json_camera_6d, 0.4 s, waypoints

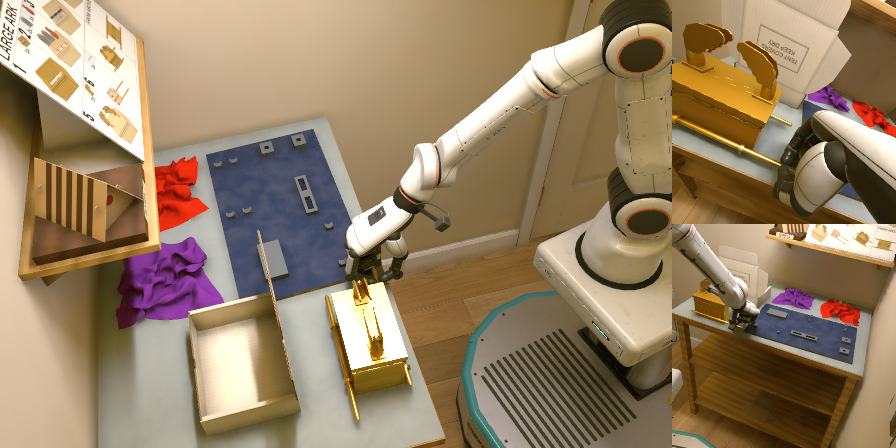R 87 127 1363, 11 79 61, -98 17 -4, 0, tips 24 55 155, 26 77 157, 10 64 89, -14 62 80, -31 59 72. Camera 1136, -6 -65 -76
{"arm": {"position": [0.087, 0.127, 1.363], "rotation": [0.140, 0.592, -0.794, -0.984, 0.173, -0.044], "gripper": 0.000, "thumb": [0.024, 0.055, 0.155], "index": [0.026, 0.077, 0.157], "middle": [0.010, 0.064, 0.089], "ring": [-0.014, 0.062, 0.080], "little": [-0.031, 0.059, 0.072]}}

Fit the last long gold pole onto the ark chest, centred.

{"arm": {"position": [0.095, 0.154, 1.337], "rotation": [0.140, 0.598, -0.789, -0.985, 0.169, -0.047], "gripper": 0.000, "thumb": [0.027, 0.067, 0.150], "index": [0.029, 0.063, 0.148], "middle": [0.010, 0.064, 0.089], "ring": [-0.014, 0.062, 0.080], "little": [-0.031, 0.059, 0.072]}}
